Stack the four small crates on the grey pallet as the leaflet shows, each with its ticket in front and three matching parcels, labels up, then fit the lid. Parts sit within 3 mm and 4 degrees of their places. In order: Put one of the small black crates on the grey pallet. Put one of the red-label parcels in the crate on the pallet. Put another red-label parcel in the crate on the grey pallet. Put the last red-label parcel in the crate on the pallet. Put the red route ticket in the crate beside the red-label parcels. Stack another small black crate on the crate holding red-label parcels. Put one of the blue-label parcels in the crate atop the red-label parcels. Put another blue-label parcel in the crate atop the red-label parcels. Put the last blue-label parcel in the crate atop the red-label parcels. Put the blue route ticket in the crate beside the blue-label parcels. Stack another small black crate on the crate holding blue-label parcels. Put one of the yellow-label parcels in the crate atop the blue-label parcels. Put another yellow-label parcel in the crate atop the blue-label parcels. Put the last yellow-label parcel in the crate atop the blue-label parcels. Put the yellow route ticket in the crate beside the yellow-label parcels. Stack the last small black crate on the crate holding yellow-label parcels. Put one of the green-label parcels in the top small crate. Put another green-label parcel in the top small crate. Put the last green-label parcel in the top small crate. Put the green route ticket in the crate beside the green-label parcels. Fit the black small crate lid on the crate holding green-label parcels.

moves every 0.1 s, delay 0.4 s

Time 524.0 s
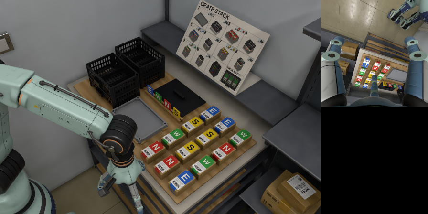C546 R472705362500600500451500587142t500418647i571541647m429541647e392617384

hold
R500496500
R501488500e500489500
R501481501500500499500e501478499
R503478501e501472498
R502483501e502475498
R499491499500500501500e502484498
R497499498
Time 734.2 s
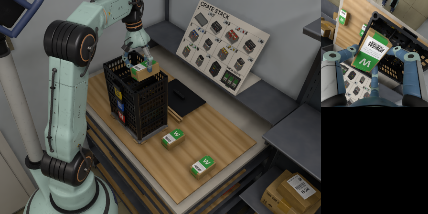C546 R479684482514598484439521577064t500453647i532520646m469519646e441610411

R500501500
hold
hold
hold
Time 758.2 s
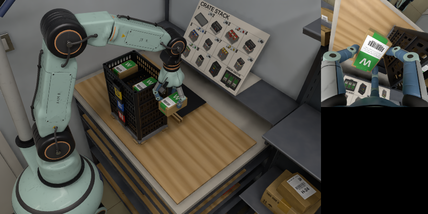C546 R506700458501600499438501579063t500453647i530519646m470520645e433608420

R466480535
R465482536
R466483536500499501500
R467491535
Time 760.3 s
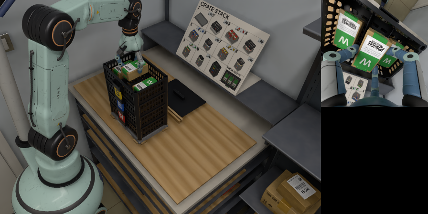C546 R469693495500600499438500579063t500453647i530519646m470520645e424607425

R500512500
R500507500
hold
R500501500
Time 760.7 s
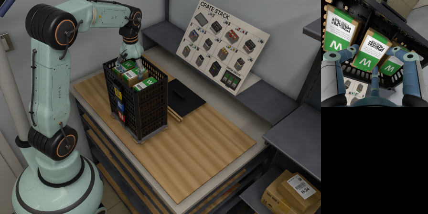C546 R468702495500600499438501579063t500453647i530519646m470520645e425607427

hold
hold
Rt500513498i498495499m502495499
R500499500t500505500i500497500m500497500
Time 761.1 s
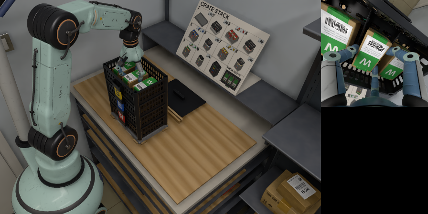C546 R468704495500600499438501579063t500453647i530520646m470521645e426608428

Rt500499500i501500500m499500500
Rt500497500i503501500m497501500
R500498500t500496500i504502500m496502500
R500494500
R500490500t500498500i503501500
R500487500t500502500i507502501m494502501
R500486500t500504500i507502501m494502501
R500488499m494501501
R500493500i503501500
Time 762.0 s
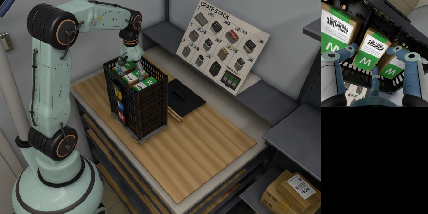C546 R469703495500600499438501579071t500449647i533522646m467522645e426608427

hold
Rm499500500
Ri501500500
hold
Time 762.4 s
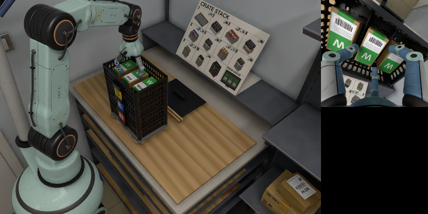C546 R468698495500600499438501579077t500451647i539523647m461524646e425607426

hold
R500493500t500512500i490494500m510494500
R500484500
R502473502500499499500t500512500i490494500m510494500
R506465506500496500500t500513500i490494500m510494500
R514468515500491500500t500513500i490494500m510494500
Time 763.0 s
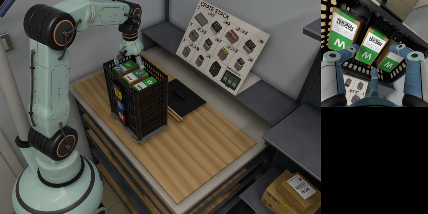C546 R469697495500600499438501579078t500452647i541524646m459524647e425607426

R523478524500487500500t500513500i490494500m510494500
R529493530500484500500t500507500i490494500m510494500
R532504534500482500500t500505500i495497500m505497500
R533510535501481500500i496497500m504498500
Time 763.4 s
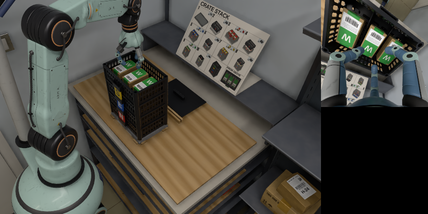C546 R470686497501600499436501577052t500466647i530517647m470517647e424607425

R533514535501481500500t500506498i496498498m504498498
R529520531501484500500t500501500i498499500m502499500
R523527525501487500500
R515536516501491499500
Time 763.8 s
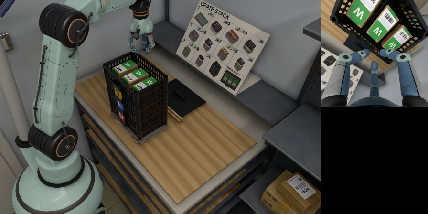C546 R481681508500600499421501561027t500478647i519511647m481511647e432612437

R507545507t500499500
R502551502
R501555500
R501555500500500500500
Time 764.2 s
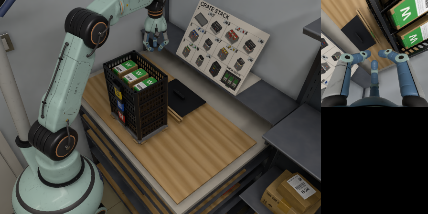C546 R493690522500600500408500540022t500481647i517510646m484510646e443623451

R500554500
R500555500
R500554500
R500552501
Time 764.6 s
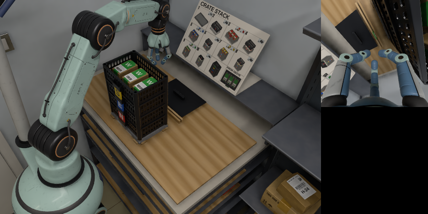C546 R495711523500600500407500537022t500481647i517510647m483510647e446627455

R500547501
R500534500
R500521499
R500509500
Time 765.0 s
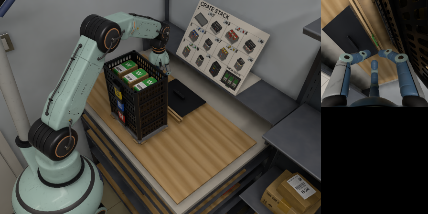C546 R495735523500600500407500537022t500480647i517510647m483510647e450634460

hold
hold
hold
hold
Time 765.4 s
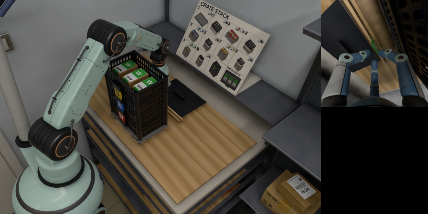C546 R495750523500600500407500537022t500480647i517510647m483510647e453640464

R500505500
R499510500
R499516500
R500519500
R500516500
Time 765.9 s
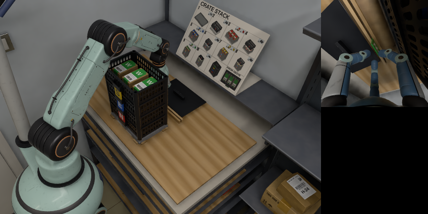C546 R495751523500600500407500537022t500480647i517510647m483510647e453640464

R500510500
hold
R500501500
hold
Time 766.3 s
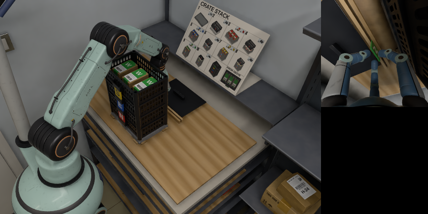C546 R495758523500600500407500537022t500480647i517510647m483510647e454643466

hold
Rt500505500i495497500m505497500
hold
Rt500505500i495497500m505497500
Rt500505500i495497500m505497500
Rt500505500i495497500m505497500
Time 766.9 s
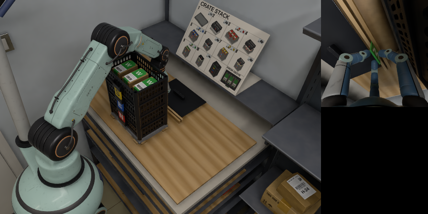C546 R495760523500600500407500537022t500480647i517510647m483510647e454644467

Rt500505500i495497500m505497500
Rt500506499i499500499
Rt500506499m501500499
Ri497498498m503499498
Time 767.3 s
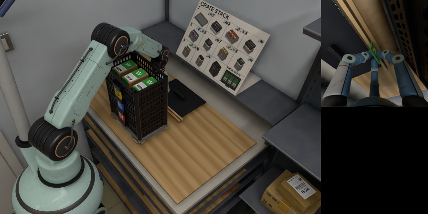C546 R495760523500600500407500537010t500486647i512507647m489507647e454644467

Rt500503498i491494496m507497496
Rt500504496i486491493m511494494
Rt500507495i484490491m513493492
R500497500i485492492m512495494
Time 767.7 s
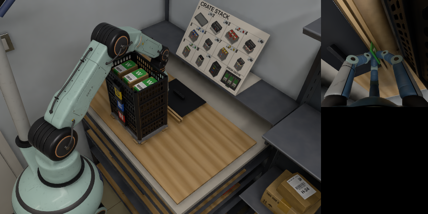C546 R495760523500600500407500537004t500492647i511507648m492504648e454644467

R500491500i486493492
R500482500m511497494
R500474500
R500465500
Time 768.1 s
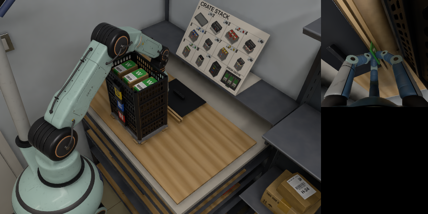C546 R495760523500600500407500537001t500492646i510505647m493502646e454644467

R500456500
R500449500
R500447499
R500447499i487492492m512498494
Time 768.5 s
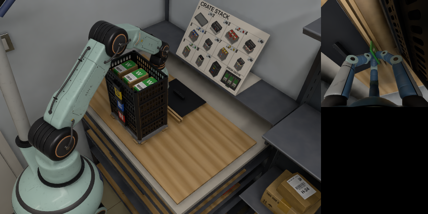C546 R495753523500600500407500537001t500492646i509505647m494502646e453641465

R500447500
R500447500
R500447500
R497450497
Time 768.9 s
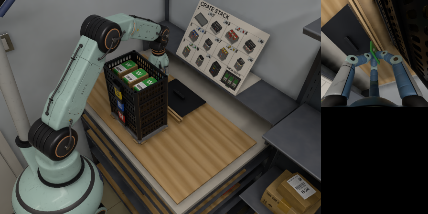C546 R495732523501600500407500537001t500492646i509505647m493502646e449632459

R492455492
R487456486
R484455482
R481458480
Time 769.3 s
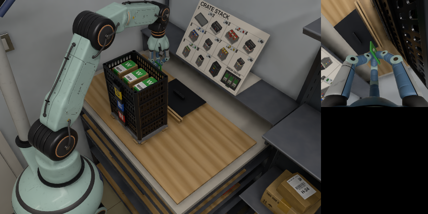C546 R495709523501600500407500537001t500492646i510505647m494502646e445626454

R479463478
R476471474
R471481470500499500500
R467487465t501507497i487491492m512498494
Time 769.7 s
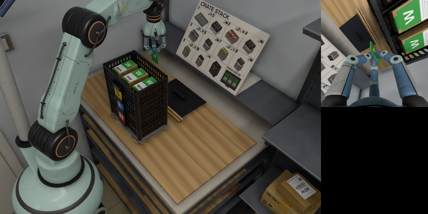C546 R490689518501600500407500537001t500492646i510505647m494502646e440619447

R465490462
R464491462499500501500
R464491462
R466494464
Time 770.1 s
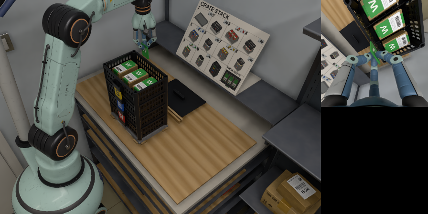C546 R479677507501600501407501536001t500492646i510505647m494502646e430611434

R469501467
R475513473
R482525481
R490528490
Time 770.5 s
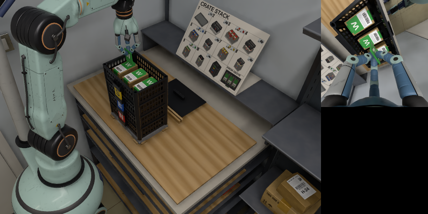C546 R464672491501600501407501536001t500492646i510505647m494503646e418604416

R496523496m512499494
R499514499
hold
R500501500500499500500t500508496i486492492m511494494
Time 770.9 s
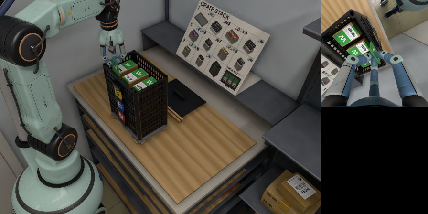C546 R453677479501600501407501536001t500492646i510505647m494503646e411603403

hold
hold
hold
R501501501499501501500
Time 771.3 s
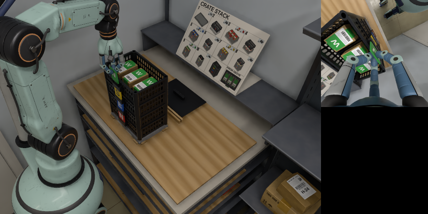C546 R452684478500600500407500536001t500492646i510505647m494503646e411603403

R502503502498501502500
R502504503497500502500
R502504504497500502500m512496493
R502504504497501502500
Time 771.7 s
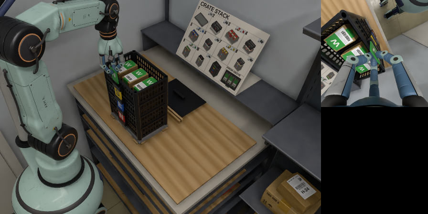C546 R452684478500600500406500535001t500492646i510505647m494502646e411603403

R502505502498501502500
R501505501
R501506501
R501505501
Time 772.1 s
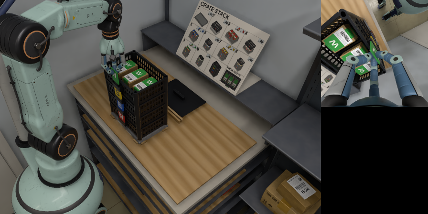C546 R453686479498600496407499536001t500492646i510505647m494502646e413603407

R501503501
R501504500
R500505500
R500505500
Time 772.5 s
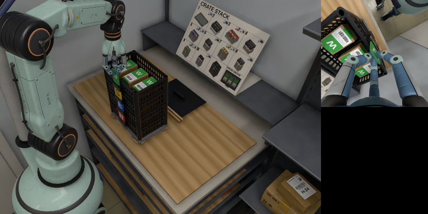C546 R453688480496600495407498537001t500492646i510505647m494502646e414603409

R500505500
R500506500
R500506500499500501500
R500506500
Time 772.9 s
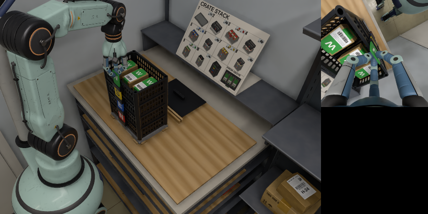C546 R453690480496600495407498537001t500492646i510505647m494502646e415603410

R500505500
hold
R500500500
hold
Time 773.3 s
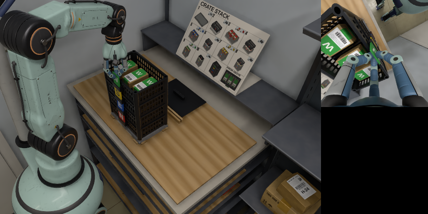C546 R453692480495600494407498537001t500492646i510505647m494502646e415604411

hold
hold
hold
hold
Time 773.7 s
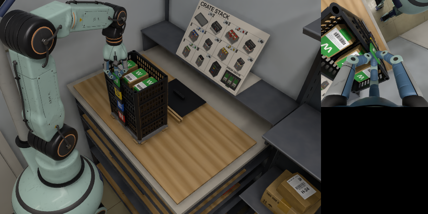C546 R453693480495600494407498537001t500492646i510505647m494502646e416604411

Rt500507496i488492493m511497494
R500499500t500503498i495496497m505499497
Rt500499500i501500500m499500500
Rt500497500i502501500m498501500
Rt500496500i503502500m496502500
R500499500t500488500i510506499m489507500
R500493500t500482500i515509498m483511500
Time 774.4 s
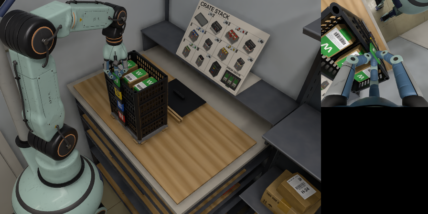C546 R453693480495600494407498537002t500491646i510505648m494502646e416604411

R500486500500501500500t500486500i511507499m486510500
R502475501500502500500t500492500
R505467503500504500500i501501500
R513468510500511499500
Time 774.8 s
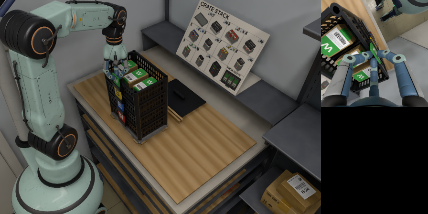C546 R453692480495600494407498537016t500483646i516509647m487506646e416604411

R521475517499519498500
R529490523499525498500
R534504527499529498500
R537513529500533498500
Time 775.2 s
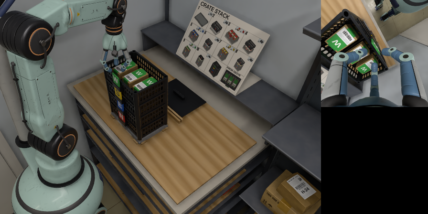C546 R455681481495600494409498542040t500472647i525514646m476514646e415603410

R537516530500533497500
R539518531500535497500
R539519531500535497500
R539521530500534497500
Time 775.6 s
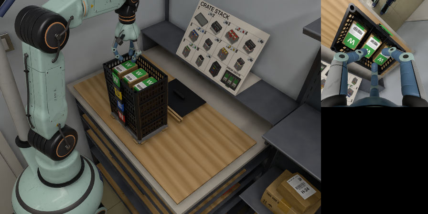C546 R468678491495600495432501573040t500472647i525514646m476514646e421605420

R536522528501531498500
R530527524501527498500
R525533520500522498500
R521540518501519498500
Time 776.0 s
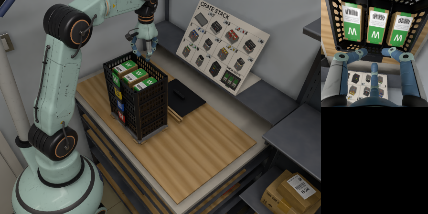C546 R484686504497600496476503597040t500472647i524514646m476514646e433612435

R521544517501518498500
R521545516501518498500
R520545516501518499500
R520545516501518499500
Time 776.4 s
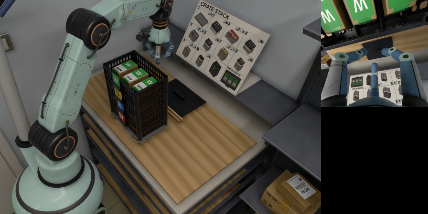C546 R497698514497600497514503599040t500472647i524514646m476514646e443621447

R520545516501518499500
R520547516501518499500
R519546516501516499500
R519548515501516499500
